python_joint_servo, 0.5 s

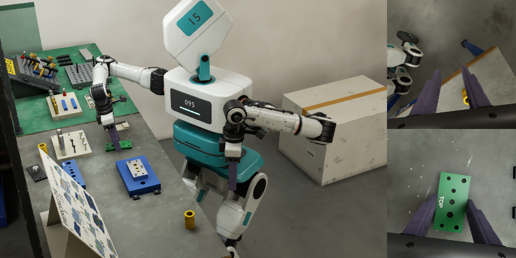R joints 99 87 -94 134 -75 94 -93, 265 -310 867, -15 12 -98, 63 78 0, 56. L joints 139 72 -111 114 114 -108 -14, 350 350 1018, 0 0 -100, 84 55 1, 39. Torso joints 272. Base. Camera 1433 1108 1994, -66 -56 -51, -64 77 -2
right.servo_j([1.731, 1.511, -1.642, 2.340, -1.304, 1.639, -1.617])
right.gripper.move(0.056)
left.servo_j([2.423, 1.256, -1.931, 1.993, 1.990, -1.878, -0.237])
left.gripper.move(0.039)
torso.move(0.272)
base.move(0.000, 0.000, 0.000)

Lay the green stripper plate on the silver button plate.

right.servo_j([1.781, 1.466, -1.577, 2.325, -1.216, 1.695, -1.506])
right.gripper.move(0.046)
left.servo_j([2.423, 1.258, -1.931, 1.993, 1.989, -1.878, -0.239])
